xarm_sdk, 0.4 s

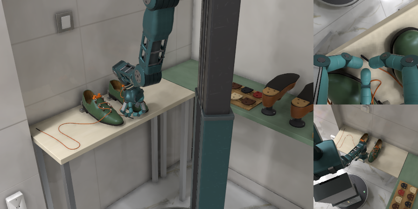R 206 -306 19, 13 -7 -99, 94 -32 14, 13, tips 0 -15 137, 13 7 137, -13 7 137. Base. Camera 148 1215 934, -4 -87 -49, -100 5 -1
arm.set_servo_cartesian([205.7, -305.7, 18.8, 171.8, 1.3, 71.1])
arm.set_gripper_position(74)
arm.move_thumb(0.0, -14.5, 136.7)
arm.move_index(12.8, 7.4, 136.8)
arm.move_middle(-12.8, 7.4, 136.8)
base.move(0.0, 0.0, 0.0)

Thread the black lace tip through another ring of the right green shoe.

arm.set_servo_cartesian([225.1, -317.7, 21.6, 179.7, 0.4, 112.4])
arm.move_thumb(0.0, -14.5, 136.8)
arm.move_index(12.7, 7.6, 137.1)
arm.move_middle(-12.7, 7.5, 137.1)
base.move(-0.1, 0.0, 0.0)
